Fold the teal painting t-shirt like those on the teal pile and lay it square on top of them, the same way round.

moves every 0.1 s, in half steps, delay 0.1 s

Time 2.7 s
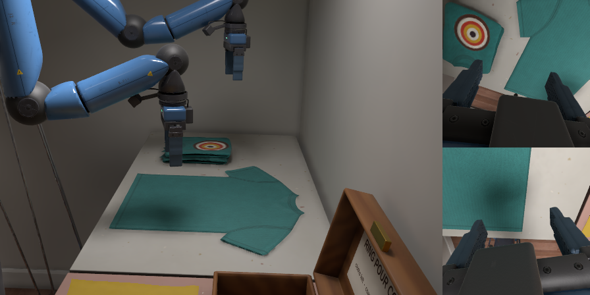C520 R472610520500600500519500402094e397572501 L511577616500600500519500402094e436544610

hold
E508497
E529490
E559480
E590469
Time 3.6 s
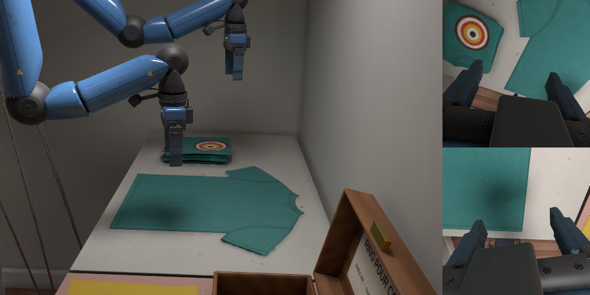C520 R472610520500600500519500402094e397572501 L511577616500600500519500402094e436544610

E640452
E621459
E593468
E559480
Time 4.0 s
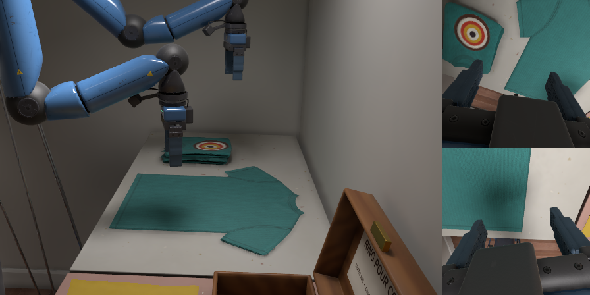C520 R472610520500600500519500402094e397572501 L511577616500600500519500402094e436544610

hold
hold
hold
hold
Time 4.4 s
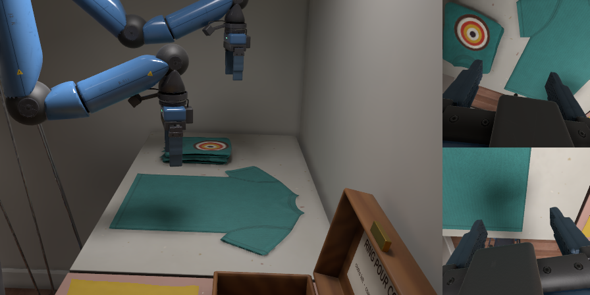C520 R472610520500600500519500402094e397572501 L511577616500600500519500402094e436544610

hold
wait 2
B502501504
B508502514
L500500502 B515504526
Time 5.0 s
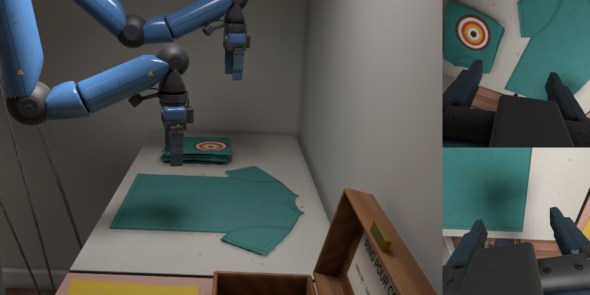C520 R473610522500600500520500402094e399572502 L511577619500600500521500402094e436544612

B521506536
B526507544
B529508549
B529508551
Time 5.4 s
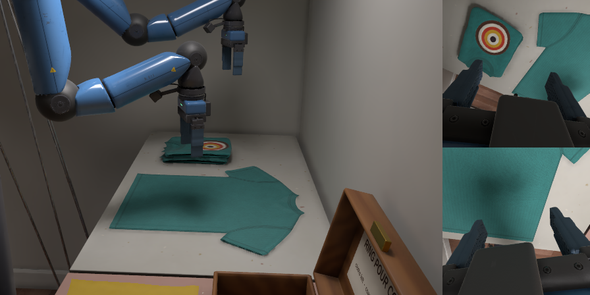C520 R486610543500600500533500406094e415572513 L511577644500600500533500406094e437544627

B527508549
B524507544
B520506536
B515505527
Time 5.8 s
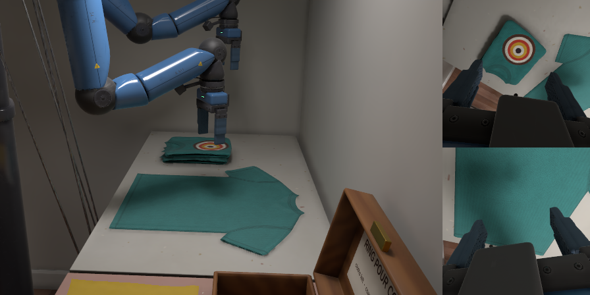C520 R496610566500600500546500411094e429572526 L507578669500600500546500411094e436544642

B508503515
hold
hold
hold
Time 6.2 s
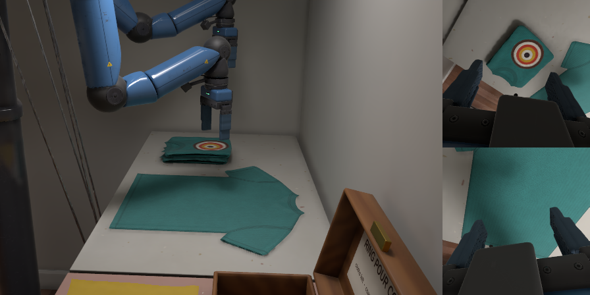C520 R497610570500600500548500412094e431572529 L505578674500600500548500412094e435544645

hold
hold
R501500504
hold
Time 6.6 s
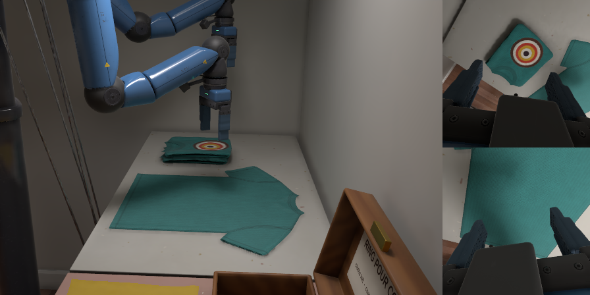C520 R497610570500600500548500412094e431572529 L505577674500600500548500412094e435544645

hold
hold
hold
R498502498 L498502498
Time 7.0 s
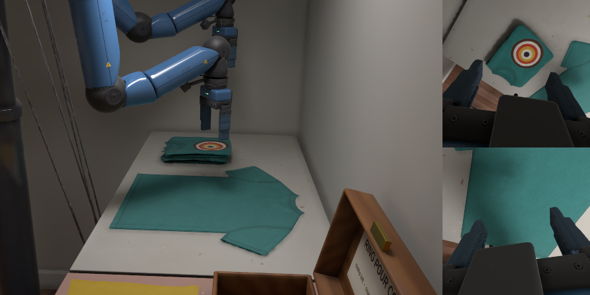C520 R497610570500600500548500412094e431572529 L505577674500600500548500412094e435544645

R500512500e500512500 L500512500e500512500
R500528502e500528500 L500528502e500528500
R500540502e500538500 L500540502e500538500
R500548500e498540500 L500550500e498542500
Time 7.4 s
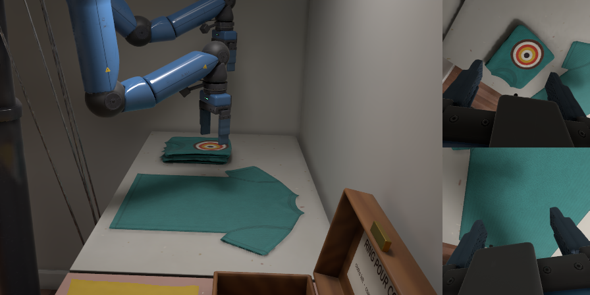C520 R497616570500600500548500412094e431577529 L505583674500600500548500412094e435549645

R500546498e500540500 L500546500e500542500
R500542498e500542500 L500540498e500540500
R500538500e500540500 L500536500e500540500
R500540500e500540500 L498540500e500540500
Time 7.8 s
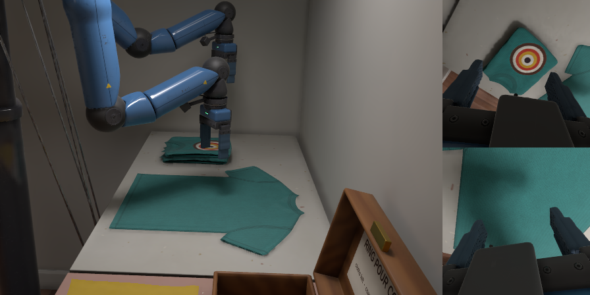C520 R497626570500600500548500412094e431586529 L505593674500600500548500412094e435558645

R500538500e500540500 L500538500e500540500
R498538500e500540500 L500540500e500540500
R500538500e500540500 L500538500e500540500
R500536500e500540500 L498536500e500540500
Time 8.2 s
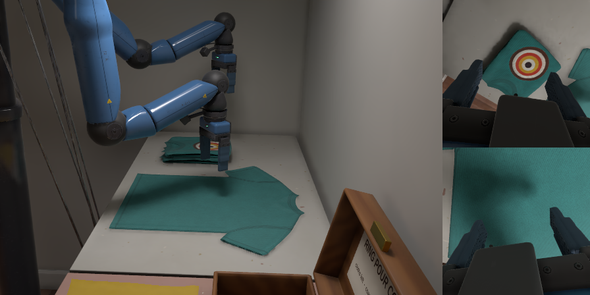C520 R497634570500600500548500412094e431593529 L505601674500600500548500412094e435565645

R500528500e502540502 L500528500e502538500
R498514500e502528502 L500516500e504524501
hold
R500500500
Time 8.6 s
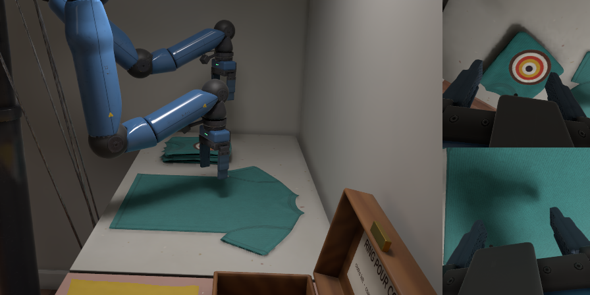C520 R497639570500600500548500412094e431601529 L505606674500600500548500412094e435573645

hold
hold
hold
L500500500 E492501
E474505
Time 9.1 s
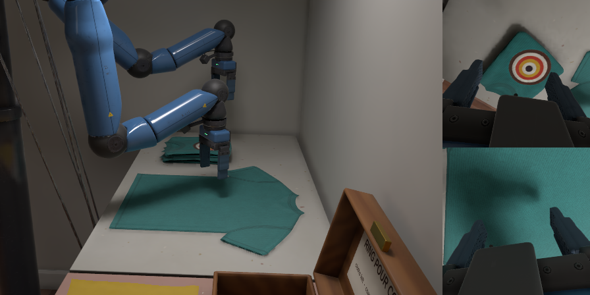C520 R497639570500600500548500412094e431601529 L505606674500600500548500412094e435573645

E447510
E417515
E389520
E366524
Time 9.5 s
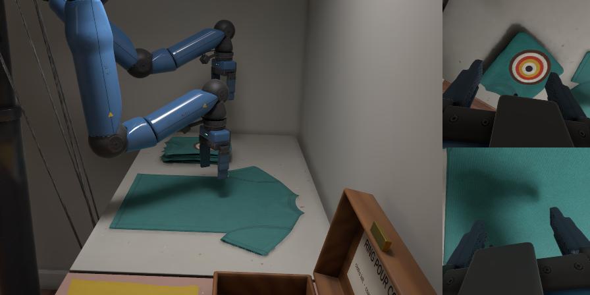C520 R497639570500600500548500412094e431601529 L505606674500600500548500412094e435573645

E349527
E340529
E339529
E347528
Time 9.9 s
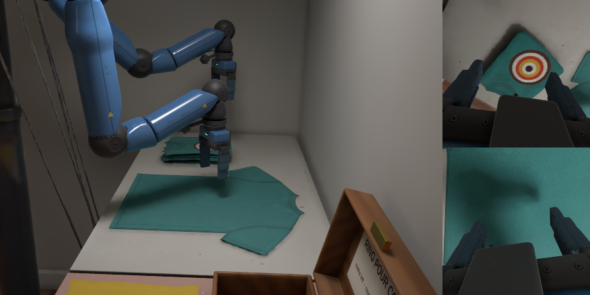C520 R497639570500600500548500412094e431601529 L505606674500600500548500412094e435573645

E362525
E383521
E411516
E443511
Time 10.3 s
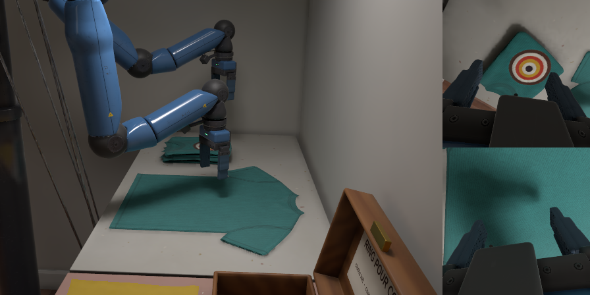C520 R497639570500600500548500412094e431601529 L505606674500600500548500412094e435573645

hold
hold
hold
hold
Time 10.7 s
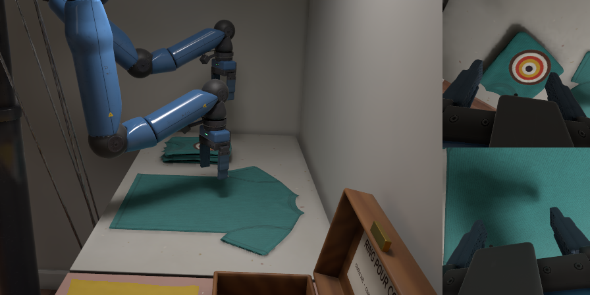C520 R497639570500600500548500412094e431601529 L505606674500600500548500412094e435573645

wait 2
R502500502 L498500498
R505500508500502500500 L489508487502502496500
R511502517500506500494 L480518475506506492494
R517504523500508500500 L472528464506508492500
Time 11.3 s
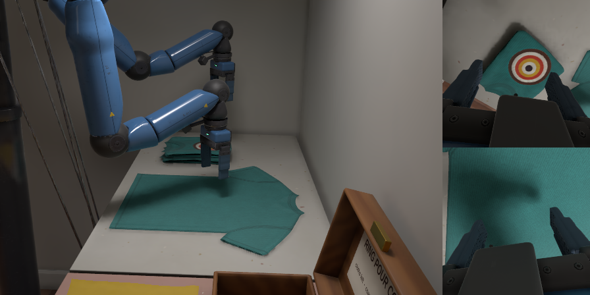C520 R498639571500600500547500412094e432601529 L503608672502600501547500412094e433574644

R518504527500510500490 L467532458506510494490
R522504529500510500500 L459536451504510496500
R524504534500512500486 L455540445502512496496
R528504538500512500500 L452542441504512496500
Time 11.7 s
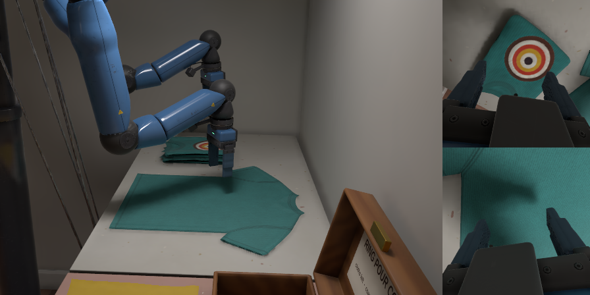C520 R503640578500600500538500408080e439600535 L494616661507600505539502408080e419588635

R530506540500514500494 L450542437504514498494
R529506542500514500500 L446544433502514500500
R529506542502514498495 L442544430502514500495
R531506544502516498500 L442542430502516500500
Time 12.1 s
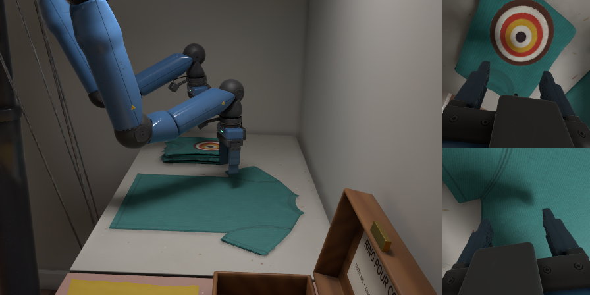C520 R509641586500600500530500405069e445598540 L484625648509599507530504405069e408594628

R533506544500516500495 L440542428502516500495
R533506546500514500500 L440540426500514502500
R533508546500514500494 L440536426500514502494
R533506544500516500500 L440534428500516502500
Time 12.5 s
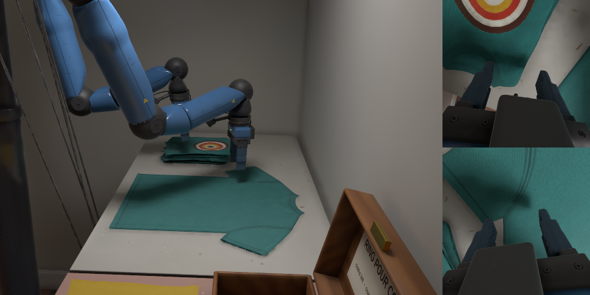C520 R517643596500600500518500402058e453594547 L470634632509599507519506402058e391600622

R531504542502516500496 L442532430500516504496
R529506542502514498500 L444528432498514504500
R530506540500514498496 L446524435498514504496
R528504538500512500500 L450522439498512504500
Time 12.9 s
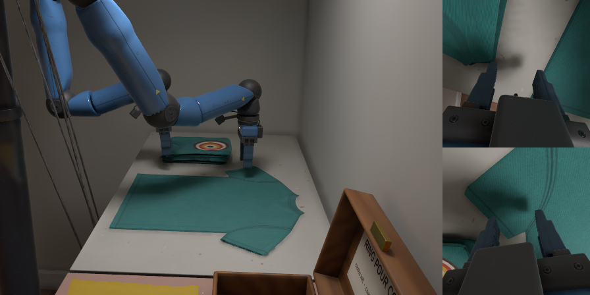C520 R525645607500600500505500400050e463587556 L456641615508599506506506400050e374601620

R526504536500512500496 L453520443496512506496
R524504532500510500500 L457518447496512506500
R520504529502510500500 L461516451496510506500
R516502525502508498500 L466512460494508508500
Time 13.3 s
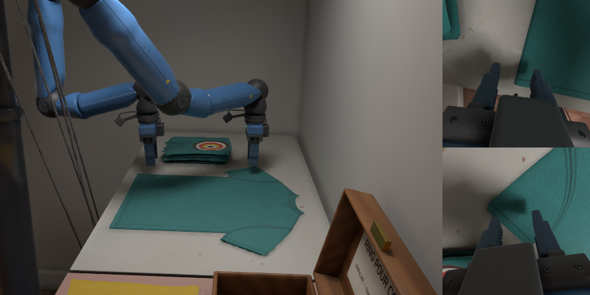C520 R530646613499600500498500400046e468582561 L447645604505600504498504400046e369601621

R515502519500506498500 L474508468493506510500
R509502511 L483506481496504508500
R502500504500502500497 L494502494498502502497
R500498500500500500497 L500500500498500500497
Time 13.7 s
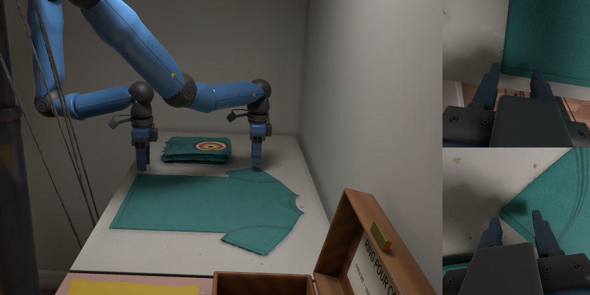C520 R532647617500600500494500400046e472577565 L442647599500600500494500400046e367601622

L500498500498500500497
L500498500500500500500
L500500500
hold
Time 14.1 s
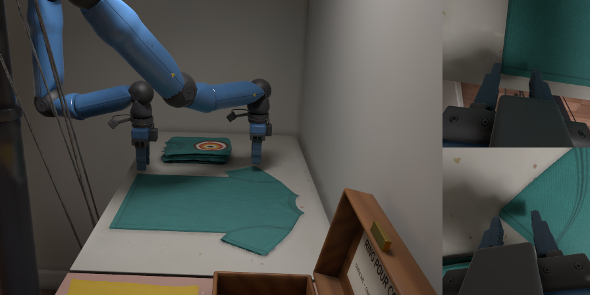C520 R532646617500600500494500400043e472577565 L442646599500600500494500400043e367601622

hold
hold
R498508500 L498508500
R498518498 L498516498500500500497
R498520498 L498520498
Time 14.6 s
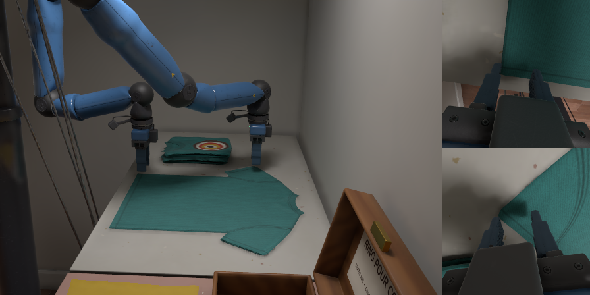C520 R532648617500600500494500400043e472577565 L442648599500600500494500400043e367601622

R500518500 L498520498
R500520500 L496520498
R498518498 L496518500
R498514498 L498514500
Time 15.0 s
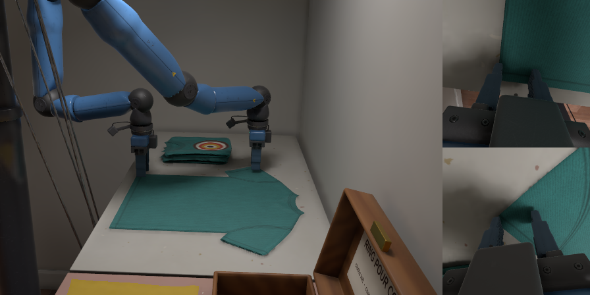C520 R532653616500600500494500400043e473576566 L441653598500600500494500400040e366601622

R500510500 L500510500
R500508500 L500508500
R500508500 L500508500500500500497
R500506500
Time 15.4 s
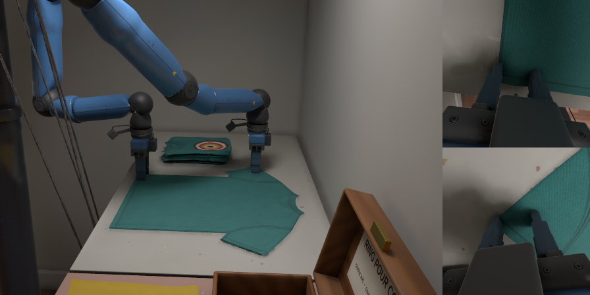C520 R532655617500600500494500400043e473576566 L441655598500600500494500400040e365601622

hold
L500504500500500500490
hold
L500504502500500500510
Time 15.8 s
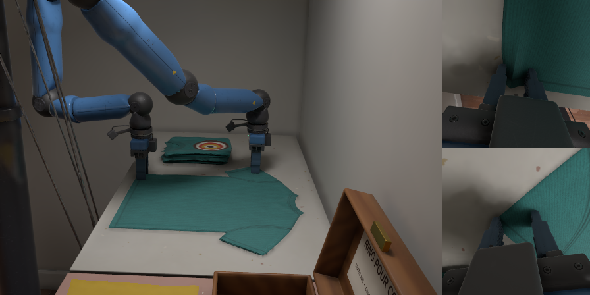C520 R532655616500600500494500400043e473576566 L441655598500600500494500400029e365601622

hold
hold
hold
hold
hold
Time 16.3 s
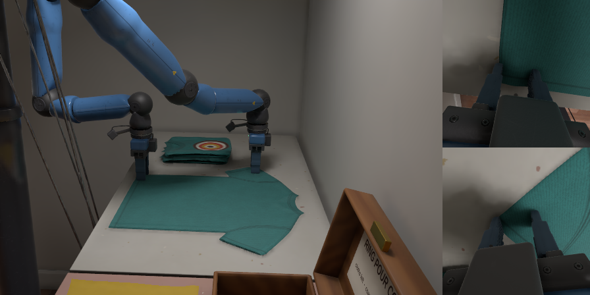C520 R532655616500600500494500400043e473576566 L441655598500600499494499400039e365601622

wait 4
R500504496500500500492 L500502500
R498502492500500500490 L500502500502500500490
R499504490500500500490 L500502498502500500490
R499504490 L500502496500500500490
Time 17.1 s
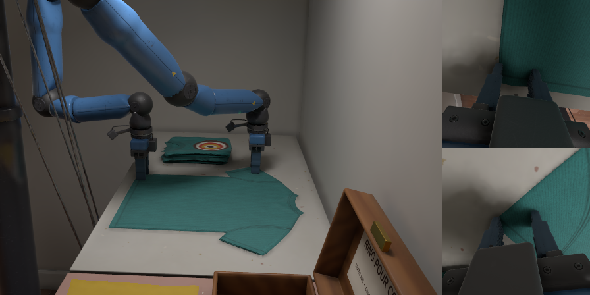C520 R532655616500600500494500400043e473577566 L441655598500600500494500400039e365601622

R499502488500500500490 L500502494
R501504488500500500490 L500502492
R501504490500500500490 L499502492
R499504490500500500490 L498502494
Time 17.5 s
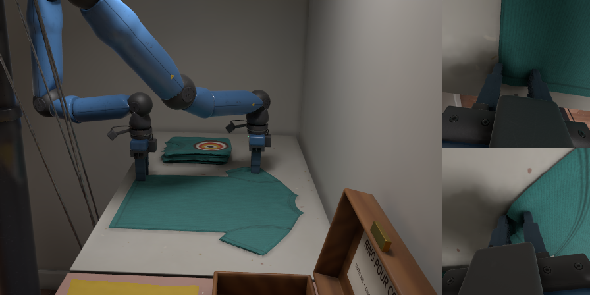C520 R532655614500600501494501400019e472579564 L441655597500600500494500400039e366601622

R499504488500500502490 L498502492
R499504490498500502493 L500502492500500502490
R498504494 L500502494500500502490
R498502496500500500500 L500502498500500500490
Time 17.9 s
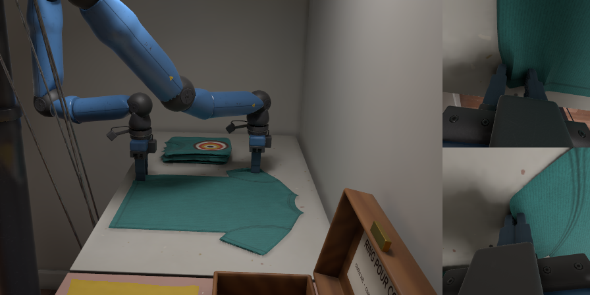C520 R531655612500600500494500400005e471579563 L441655595500600500494500400026e366601622

L500502500500500500490
R500504498 L498502500502500500490
L498502500502500500490
L500502502500500500490
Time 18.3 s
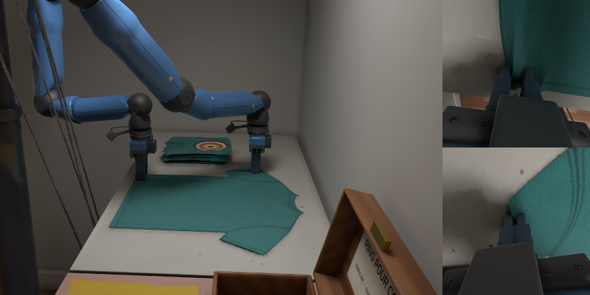C520 R531655612500600500494500400005e471580562 L441655595500600500494500400017e366601622

L500504502500500500491
L500504500500500500495
L500502500500500500495
hold
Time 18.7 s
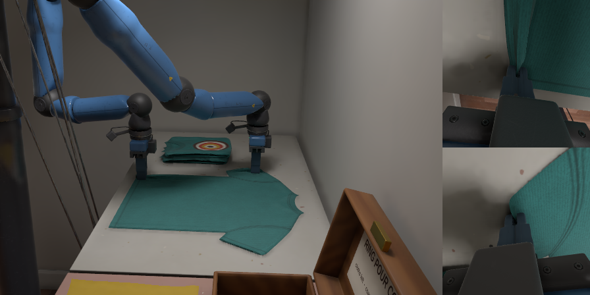C520 R531655612500600500494500400005e471580562 L441655595500600500494500400004e366601622

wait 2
R500486494 L498496500502500500490
R499468490502500500500 L498490498
R499458486504500498500 L500486496504500500500
R499456482506500498500 L500484494504500500500
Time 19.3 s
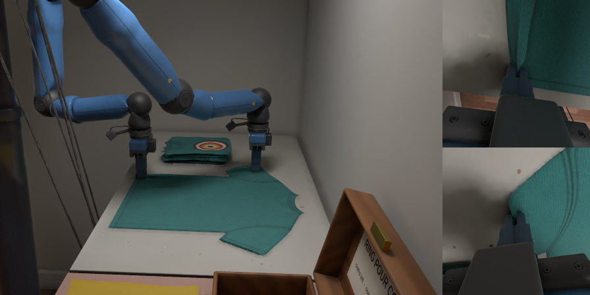C520 R531651611500600501494501400005e470581561 L441654595500600501494501400003e366601622

R497454476506500500500 L498482492504500500500
R498454472506500500500 L499482490506500500500
R500454468508500500500 L499484490508500500500
R498456464508500500500 L501484488508500500500
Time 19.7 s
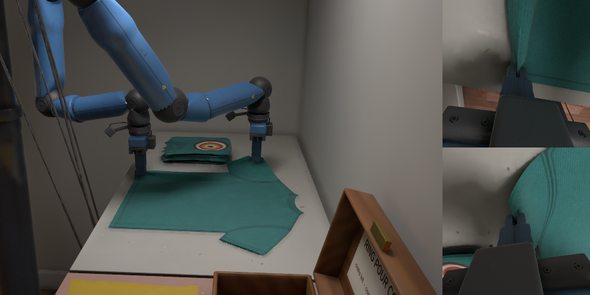C520 R531640605501600507494507400005e466587553 L441650593500600505494505400003e369601622

R497458458508500500500 L499484486506500500500
R497462452510500501500 L499484484508500498500
R497466448510500501500 L499486482510500499500
R497470450510500499500 L499488482508500500500
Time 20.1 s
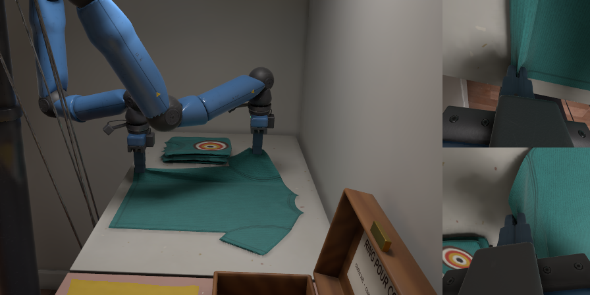C520 R530631595501599514494514401005e462591546 L441646590501599511494511401003e372601621

R498482470 L499494490504500500500
hold
hold
hold
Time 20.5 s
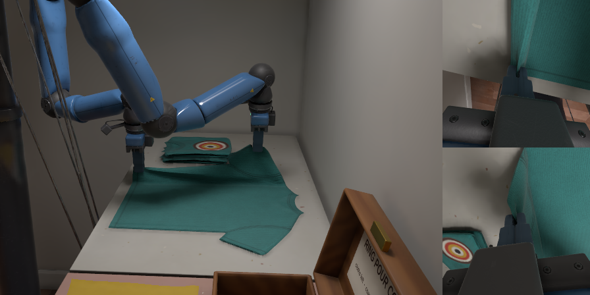C520 R530628589501598518494518402005e461592544 L441645588501599514494514401003e373601620

R500500500
hold
hold
hold
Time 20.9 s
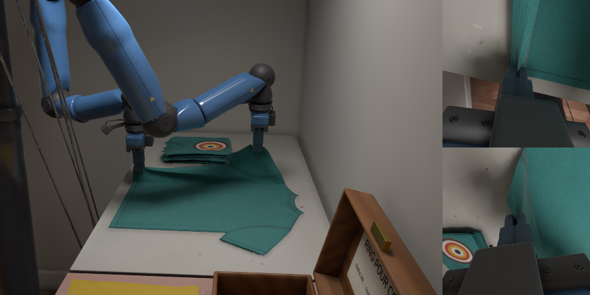C520 R530628590501598517494517402005e461592544 L441645588501599514494514401003e373601620

hold
hold
hold
hold
hold
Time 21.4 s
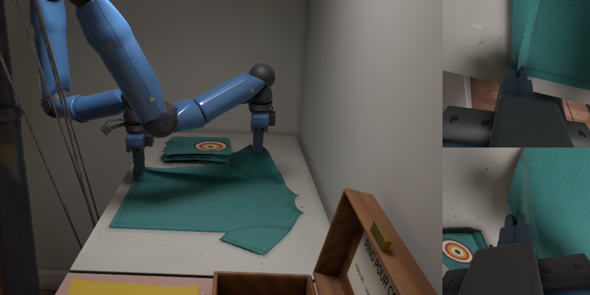C520 R530628590501598517494517402005e461592544 L441645588501599514494514401003e373601620

R502498500
R504498504 L502500502 B499500500
R506500506 L506500506 B497500499
R505500508 L507498508 B495499499
R507498510 L507498508502498500500 B494499498
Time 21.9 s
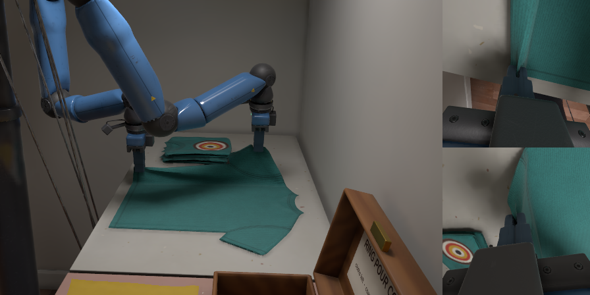C520 R530628590501598517494517402005e461591544 L441645588501599514494514401003e372601619

R509498513 L510498509 B492499498
R513500517502498500500 L513500513 B490499497
R515500521 L515500517 B489498497
R515498523500498500500 L517500519 B489498496
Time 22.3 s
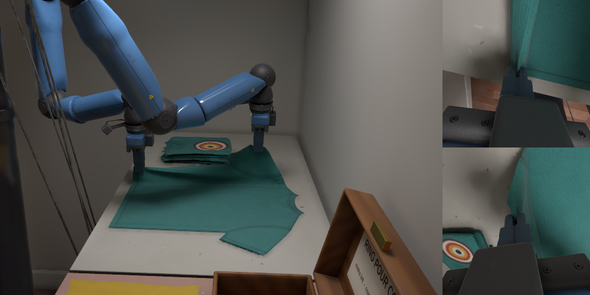C520 R530628590501598518494518402005e461589543 L441645588501599514494514401003e371601616

R519498523 L519500519500498500500 B488498496
R521500525 L521498519 B486498496
R521498527500498500500 L521498521502498498500 B485498496
R521498527 L521500523502498498500 B485498496
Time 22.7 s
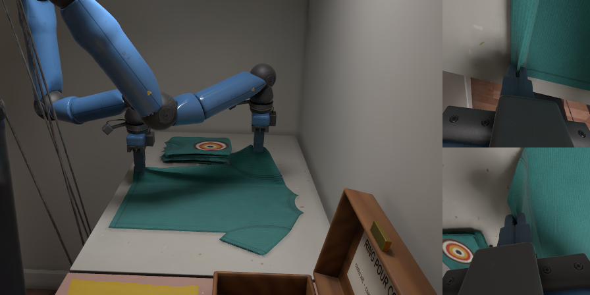C520 R530628590501598518494518402005e461585542 L441645588501599514494514401003e369601612

R521498527 L521500523500498500500 B485498496
R523498529500498500500 L521498523500498500500 B484497495
R523500531 L523500523 B484497495
R523500529502498498500 L523500523500498500500 B485498495
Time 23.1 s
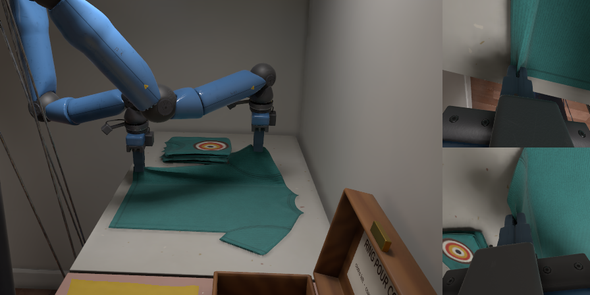C520 R530628590501598517494517402005e461580541 L441645588501599514494514401003e367601607

R521498529 L523498525 B485498496
R521498528500498500500 L521498524502498500500 B485498496
R522498528 L520500522 B485498496
R520498526500498500500 L520500520 B486498495
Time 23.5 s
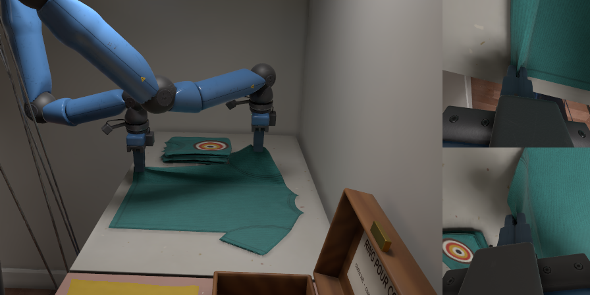C520 R530628590501598518494518402005e460573541 L441645589501599515494515401003e365601603

R518498524 L518500518500498500500 B487498496
R518500520 L518500516 B488498497
R516500520500498500500 L518500516 B489498497
R514498518 L514498514500498498500 B490498497
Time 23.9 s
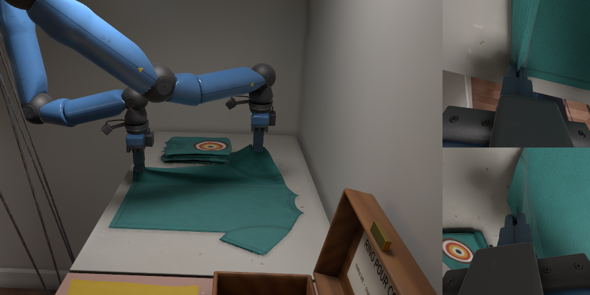C520 R530628590501598518494518402005e460566540 L441645588500599514494514401003e364600599

R512498516 L510498512 B492499497
R508500512 L508500510 B494499498
R508500510 L508500508 B495499499
R506500508 L506500506 B496499499
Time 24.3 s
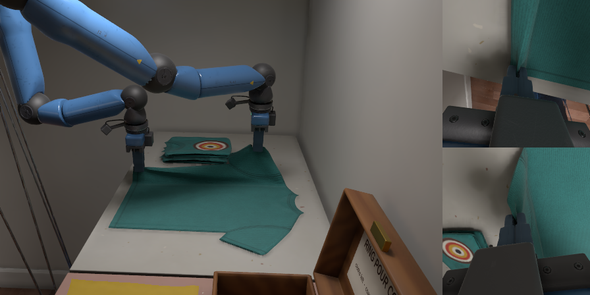C520 R530628590501598518494518402005e461561540 L441645588501599514494514401003e363600597

hold
hold
hold
hold
